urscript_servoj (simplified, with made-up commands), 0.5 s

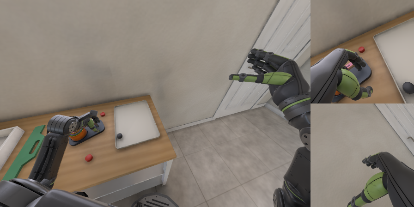R joints 34 30 0 142 30 -65 95, 454 -163 500, 58 81 -2, 76 -54 35, 96, tips 15 -12 123, 21 106 124, 4 106 125, -13 107 122, -28 104 102. L joints -12 32 30 130 28 -87 39, 373 428 122, 17 -15 -97, -79 -61 -5, 52, tips 15 -13 124, 24 -78 125, 7 -82 125, -10 -40 66, -21 -39 59. Torso joints 444. Base. Camera 102 20 620, 72 17 -67, 23 -97 0
right: servoj([0.5944, 0.5268, 0.0005, 2.4862, 0.5295, -1.1358, 1.6497])
right: rq_move(0)
right: set_thumb([0.015, -0.012, 0.123])
right: set_index([0.021, 0.106, 0.124])
right: set_middle([0.004, 0.106, 0.125])
right: set_ring([-0.013, 0.107, 0.122])
right: set_little([-0.028, 0.104, 0.102])
left: servoj([-0.2093, 0.5663, 0.5190, 2.2699, 0.4935, -1.5264, 0.6775])
left: rq_move(117)
left: set_thumb([0.015, -0.013, 0.124])
left: set_index([0.024, -0.078, 0.125])
left: set_middle([0.007, -0.082, 0.125])
left: set_ring([-0.010, -0.040, 0.066])
left: set_little([-0.021, -0.039, 0.059])
set_torso([0.444])
set_base([0.000, 0.000, 0.0000])

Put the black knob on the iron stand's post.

right: servoj([0.5947, 0.5267, 0.0004, 2.4877, 0.5296, -1.1368, 1.6503])
left: servoj([0.0199, 0.5472, -0.0301, 2.2829, 0.1241, -1.7693, 0.8333])
left: rq_move(148)
left: set_thumb([0.015, -0.019, 0.124])
left: set_index([0.024, -0.075, 0.125])
left: set_middle([0.007, -0.076, 0.125])
left: set_ring([-0.010, -0.041, 0.065])
set_base([0.000, 0.000, 0.0001])
